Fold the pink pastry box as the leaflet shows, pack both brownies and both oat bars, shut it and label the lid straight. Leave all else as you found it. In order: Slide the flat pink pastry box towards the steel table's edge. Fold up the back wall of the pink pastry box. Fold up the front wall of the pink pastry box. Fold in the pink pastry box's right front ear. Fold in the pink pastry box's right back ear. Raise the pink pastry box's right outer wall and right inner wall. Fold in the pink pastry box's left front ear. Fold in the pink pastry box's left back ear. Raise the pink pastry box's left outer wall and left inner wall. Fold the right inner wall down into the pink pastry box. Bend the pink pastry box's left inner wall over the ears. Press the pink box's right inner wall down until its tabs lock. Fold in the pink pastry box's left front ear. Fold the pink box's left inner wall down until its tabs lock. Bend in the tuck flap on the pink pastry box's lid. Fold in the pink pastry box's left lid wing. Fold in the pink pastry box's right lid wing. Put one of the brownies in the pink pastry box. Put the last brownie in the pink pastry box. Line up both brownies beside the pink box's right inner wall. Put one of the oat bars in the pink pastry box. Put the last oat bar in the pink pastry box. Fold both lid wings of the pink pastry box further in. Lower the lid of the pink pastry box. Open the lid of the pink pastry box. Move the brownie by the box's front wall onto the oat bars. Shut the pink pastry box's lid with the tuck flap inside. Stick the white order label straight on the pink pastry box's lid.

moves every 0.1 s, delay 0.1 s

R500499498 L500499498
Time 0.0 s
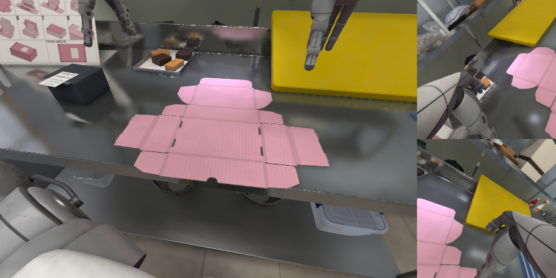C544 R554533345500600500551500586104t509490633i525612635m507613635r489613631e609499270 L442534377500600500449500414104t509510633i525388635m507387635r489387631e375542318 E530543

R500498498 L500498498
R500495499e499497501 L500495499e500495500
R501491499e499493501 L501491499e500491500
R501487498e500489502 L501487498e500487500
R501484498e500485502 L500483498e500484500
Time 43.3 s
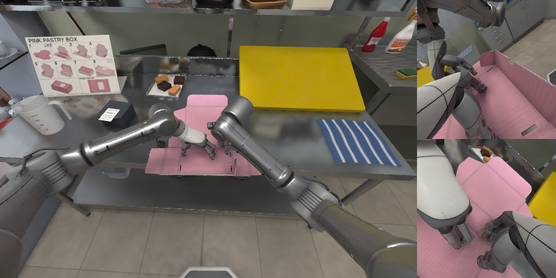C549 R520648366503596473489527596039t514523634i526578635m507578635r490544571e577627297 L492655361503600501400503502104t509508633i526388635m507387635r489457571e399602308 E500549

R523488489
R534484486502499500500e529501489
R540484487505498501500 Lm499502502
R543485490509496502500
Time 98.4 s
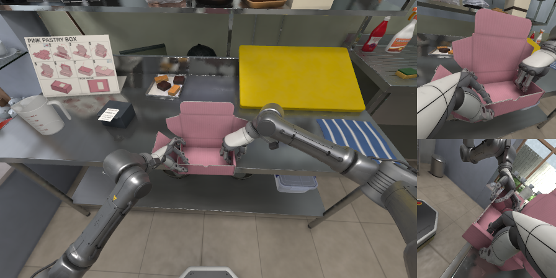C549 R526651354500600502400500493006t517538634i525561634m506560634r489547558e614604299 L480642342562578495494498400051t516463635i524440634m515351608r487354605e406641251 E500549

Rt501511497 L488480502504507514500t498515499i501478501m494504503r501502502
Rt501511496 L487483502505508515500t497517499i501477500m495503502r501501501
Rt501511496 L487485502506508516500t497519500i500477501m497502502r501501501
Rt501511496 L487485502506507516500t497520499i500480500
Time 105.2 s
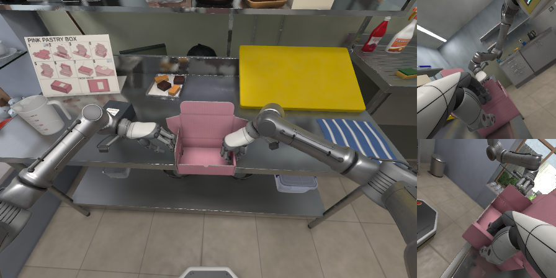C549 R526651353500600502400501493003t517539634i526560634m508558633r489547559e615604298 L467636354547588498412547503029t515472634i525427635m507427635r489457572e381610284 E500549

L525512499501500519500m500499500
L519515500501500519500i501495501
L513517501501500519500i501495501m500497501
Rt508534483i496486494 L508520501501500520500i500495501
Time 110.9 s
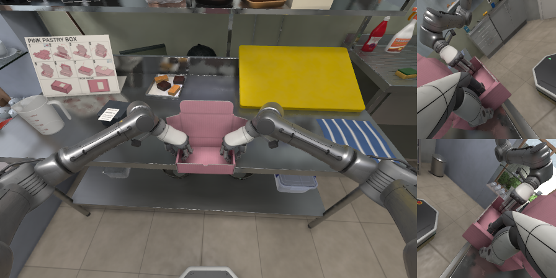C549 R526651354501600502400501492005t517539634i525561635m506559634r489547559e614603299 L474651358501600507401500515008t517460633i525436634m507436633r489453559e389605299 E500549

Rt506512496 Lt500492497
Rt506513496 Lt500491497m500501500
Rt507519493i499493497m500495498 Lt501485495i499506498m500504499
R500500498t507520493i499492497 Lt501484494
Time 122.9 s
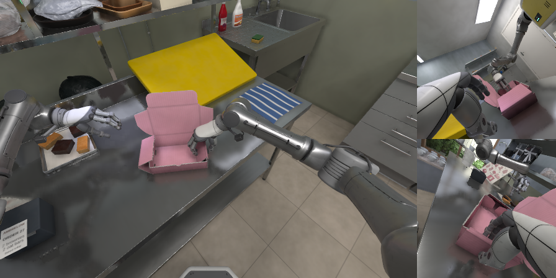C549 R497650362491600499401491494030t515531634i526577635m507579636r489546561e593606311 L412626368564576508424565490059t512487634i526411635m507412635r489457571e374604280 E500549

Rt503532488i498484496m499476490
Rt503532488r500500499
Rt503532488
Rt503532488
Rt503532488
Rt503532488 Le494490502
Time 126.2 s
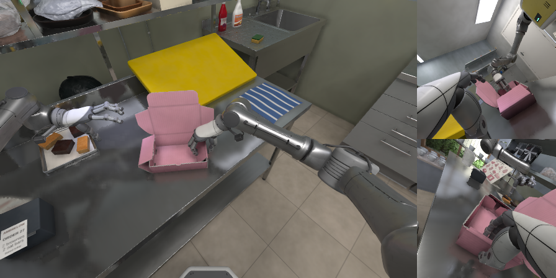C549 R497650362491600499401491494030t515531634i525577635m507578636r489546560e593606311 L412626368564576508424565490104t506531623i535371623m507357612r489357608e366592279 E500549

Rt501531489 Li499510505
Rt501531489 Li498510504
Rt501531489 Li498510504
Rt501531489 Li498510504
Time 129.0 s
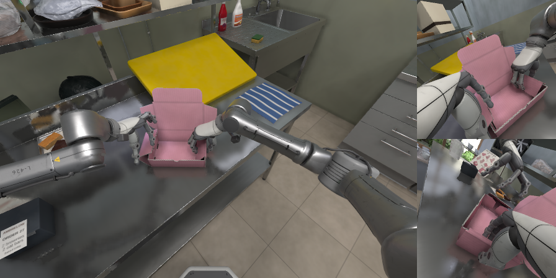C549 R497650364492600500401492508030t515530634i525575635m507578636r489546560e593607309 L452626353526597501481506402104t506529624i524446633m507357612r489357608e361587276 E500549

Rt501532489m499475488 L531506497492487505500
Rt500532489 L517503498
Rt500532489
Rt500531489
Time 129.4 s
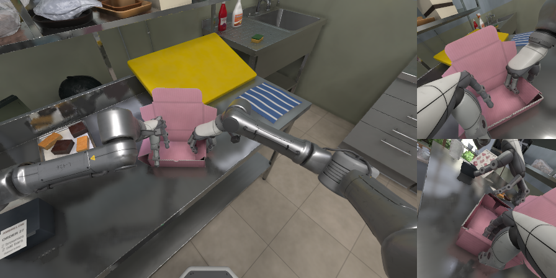C549 R496650363492600500401492508030t515530634i525576635m507578636r489546560e593607309 L463629351521598495499495400104t506529624i524446633m507357612r489357608e374596289 E500549

Rt500532489i498486497
Rt500532489 L501500499
R500501499501500501500t500526492i499489498m499480492 L501501499
Rt500510498i500496499m500492497 L501510501
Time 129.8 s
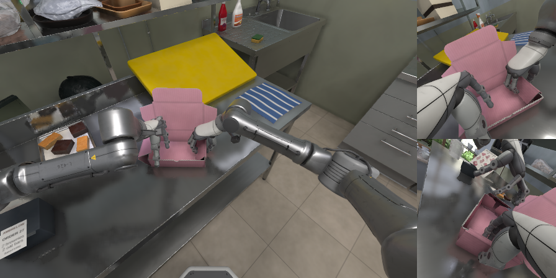C549 R497650364492600500401492508030t515530634i525575635m507577636r489546560e593607309 L464629351520598495498495400104t506529624i524446633m507357612r489357608e374596289 E500549

R501502499t500499500i500500499m500501500 L500521503
Ri499500500 L500529505e503511494
Ri499500500 L499528505e503511494
R501502500t500499500i499500500m500501500 L496520503500500498500
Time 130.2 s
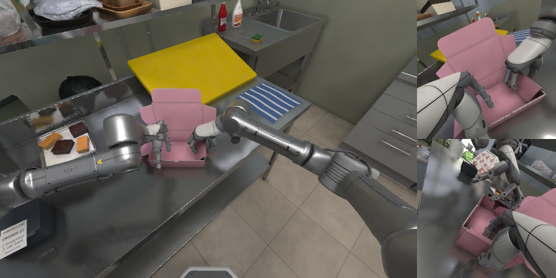C549 R496650364491600501401491508034t515528634i526577635m508579636r489546560e593608308 L463638353520598495498495400104t506529624i524446633m507357612r489357608e375600287 E500549

Ri500501500 L492510502500500496500
Rm500501500 L488500502500499493500
L486494502500499491500
L486492501500499487500
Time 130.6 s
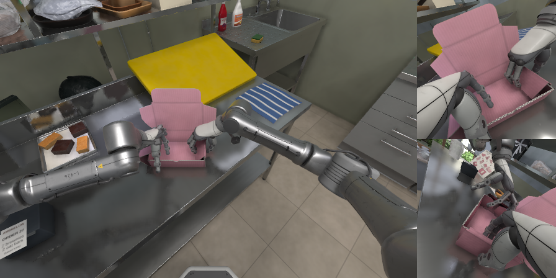C549 R496650364491600501401491508036t515527634i526579635m508580636r489546560e593608308 L460641354527596494498494400104t506529624i524446633m507357612r489357608e371599281 E500549

R501501499 L487491502500499485500
L487493504500499483500
L488495505500499482500
L490497506500499482500
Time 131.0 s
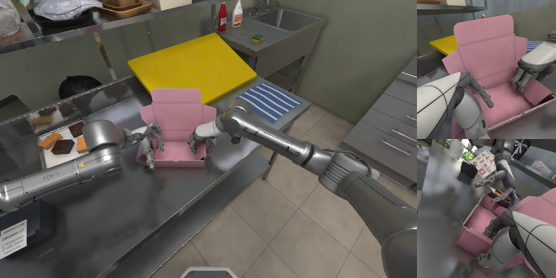C549 R496650364491600501401491508036t515527634i526579635m508581636r489546560e593608308 L455638356547588494498494400104t506530624i524446633m507357612r489357608e364597272 E500549

L491498507501499483500
L495498505501499488500
L498499501
hold
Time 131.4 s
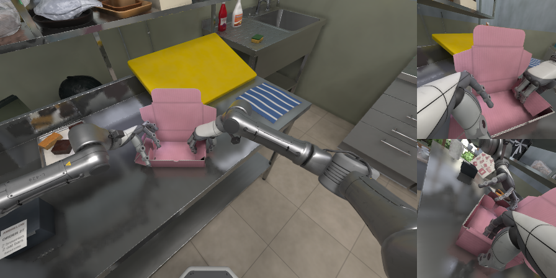C549 R496650364491600501401491508036t515527634i526579635m508581636r489546560e593608308 L453637358563577495498495400104t506530624i524446633m507357612r489357608e362596267 E500549

hold
hold
L506501495499500507500
L510502490499500514500
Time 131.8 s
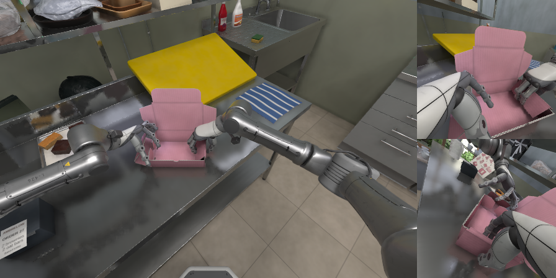C549 R497650364491600501401491508037t515527634i526579635m508581636r489546560e594608308 L453638358562579495498495400104t506530624i524446633m507357612r489357608e363597268 E500549

L513502488500500518500
Ri500499500m500500501 L512502487500500518500e509502518
L508503485500500516500
L503504484500501513500
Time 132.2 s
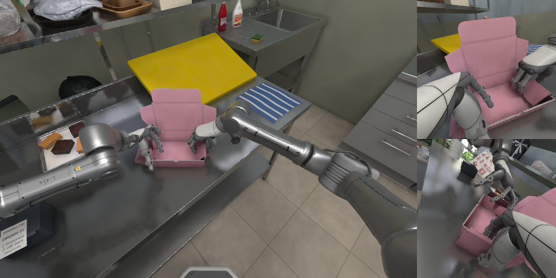C549 R496650364491600501401491508037t515527634i526579635m508581636r489546560e593608308 L456639353543590495500495400104t506530624i524446633m507357612r489357608e365599272 E500549

L491502487
L480500492500500500500
L473500495500500496500
Rm500499500 L472502495500500495500
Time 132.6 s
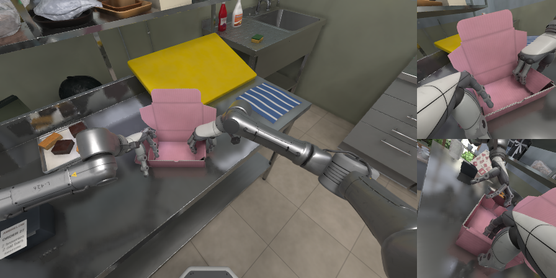C549 R496650364491600501401491508037t515527634i526579635m508581636r489546560e593608308 L451641349537593495500495400104t506530624i524446633m507357612r489357608e363596271 E500549

Ri499499500 L472504496500500494500
L473507497500499493500
L474510496500499494500i499500499
Rm500499499 L475515496499499495500
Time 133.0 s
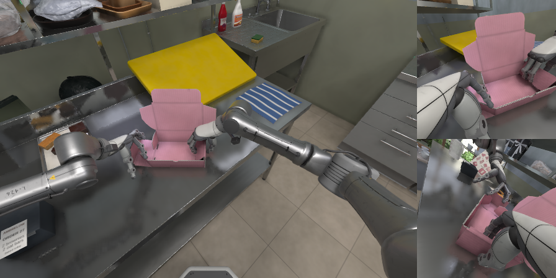C549 R496650364491600501401491508037t515527634i525579635m508581637r489546560e593608309 L440641349546589496499496400104t506530624i524447632m507357612r489357608e357590261 E500549

Ri500497499 L476520497499499496500i499496501
L480520499500499495500i500496502
Rm499499500 L483519498500500496500i500499501
L487518498500500498500i501501500
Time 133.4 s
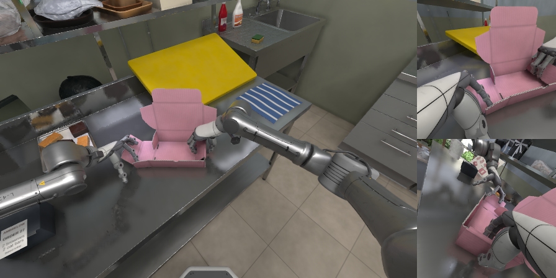C549 R497650364491600501401491508036t515527634i525578634m507581636r489546560e594608308 L431650348552585495499495400104t506530624i523444633m507357612r489356608e354587253 E500549

L492512499i501503499
L499502499
Ri500498500 L509488500
Rm500499500 L518477500500500502500
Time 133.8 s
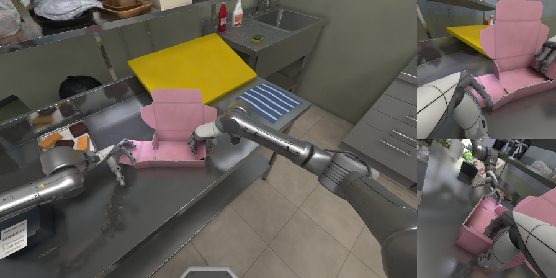C549 R497651364491600501401491508036t515527634i525578634m507581636r489546560e594608308 L429652347553585495499495400104t506530624i524446633m507357612r489356608e354587253 E500549

L524472501500500503500
Rm501499500 L527473502e504500518
L528476505
L530479509500500498500
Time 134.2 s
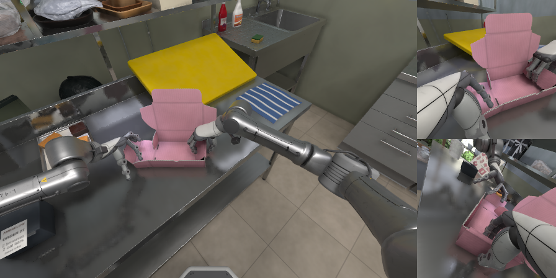C549 R497650364491600501401491508036t515527634i526578634m508580636r489546560e593608308 L438642348550586495499495400104t506530624i524447633m507357612r489357608e355587256 E500549

Rr500500501 L530483513500500494500
L528488516500500491500
L521496517500500490500
Ri500499501 L515502515501499490500
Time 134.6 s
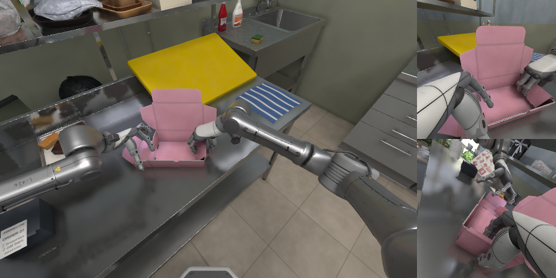C549 R496650364491600501401491508036t515527634i526578634m508580636r489546561e593608308 L450636355559581495499494400104t506530624i524447633m507357612r489357608e360593266 E500549

Rt500501499 L507503509501499493500
hold
L501499499
Rm499499500r500499500
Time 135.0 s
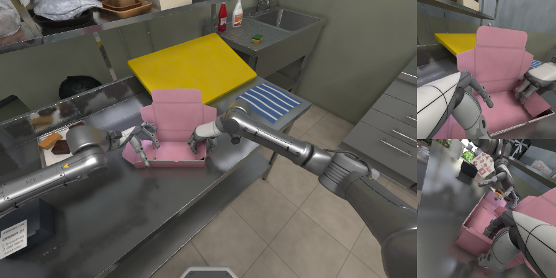C549 R497650364491600501401491508036t515527634i526578635m508580636r489546561e593608308 L452637358564577496499495400104t506530624i524447633m507357612r489357608e362596266 E500549

Ri499500499
Rr500500499
R501501499t500501500r500500499 L502502498
R501501499t500499500i500501500m500498499r500497511 L502508497
R501502499t500504500i500499501m500496499r500497510 L502513496
Rt500506499r500499506 L502514496
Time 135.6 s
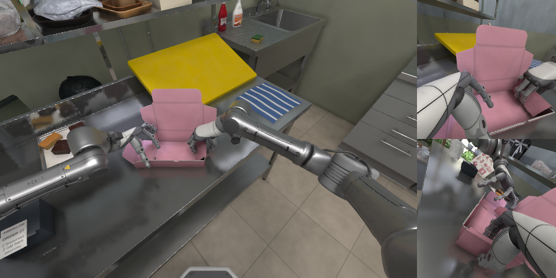C549 R496650364491600501401491508037t515526634i525578634m507580636r489545562e593608308 L453639357564577496499495400104t506530624i524447633m507357612r489357608e362597266 E500549

Rt500506499i500498500r500501502 L502513496
Rt500507499i500497500m500495499r500501501 L502510496501500500500
Rt500507499r500501499 L503508495
Rt500504499m500497499 L503508493501500500500m498502501
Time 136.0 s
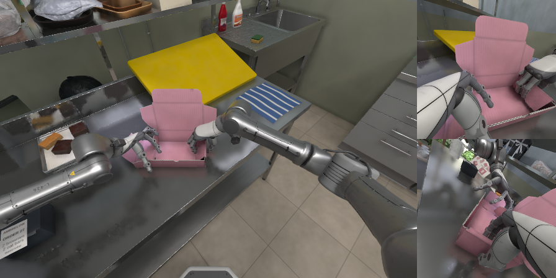C549 R496650364491600502401491508034t515528634i525578635m507578635r489544564e593608309 L453644356564577497499496400104t506530624i524447633m509356612r489356608e363601264 E500549

R501503499t500503500i500500499 L504509491m497504502
Rt500502500i500501500m500499500r500499502 L504508489500500499500m496505504
Rt500501500r500499503 L504508488500500499500m496506504
Rr500499504 L504508489500500500500
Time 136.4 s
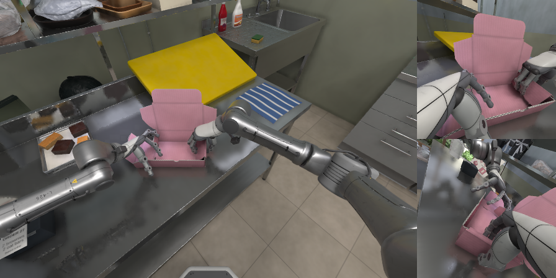C549 R496650364492600501401492508034t515527634i525577635m507578635r489545563e593608309 L454646354564577499499499400104t506530624i524447633m510355610r487354606e364604260 E500549

Rt500501500m499499500r500499504 L504507492m496503502
Rr500499504
Rr500499505 L502503497498500499500r502504503
Rt500500499i500501500 Lm496505503
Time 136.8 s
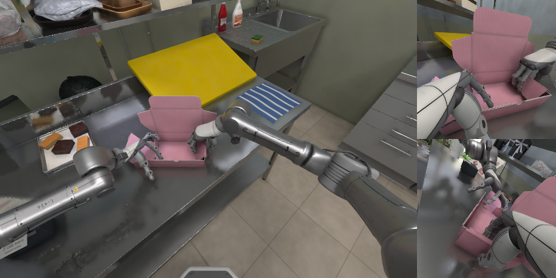C549 R496650364491600502401491508035t515527634i525578636m507578636r489544564e593608309 L454648351564577501499502400104t506530624i524447633m511355610r487353605e365607257 E500549

Rr500500505
Rr500500505
hold
Rt500504500i500498500m500497499 Lt500499500r503504503
Rt500507499i500496499m500495498r500500502 Lt501490505
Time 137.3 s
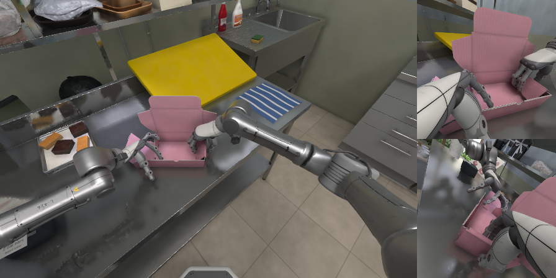C549 R496650364491600502401491508036t515527633i525579636m507579636r489544565e593608309 L454648351564577501500502400104t506530624i524447633m511355610r487353605e365607257 E500549

Rt500506499i500497499r500501500 Lt502480509
Rt500504500i500499500m500497500r500501499 Lt502485506
Rt500502500i500501500m500499500 Lt503479506
Rt500502500r500499502 Lt504469506
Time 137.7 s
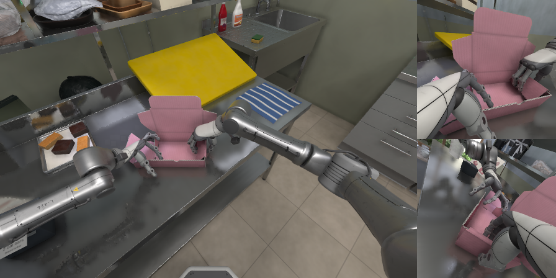C549 R496650364492600502401491508034t515527634i525577635m507577635r489545563e593608309 L454648351564577501500502400092t509509633i524447633m511355610r487353605e365607257 E500549

Rt500501500r500499503 Lt504472505
Ri500501500m500499500 Lt504471502
Rt500501500m501500500r500499504 Lt503481500r503505503
Lt502487500
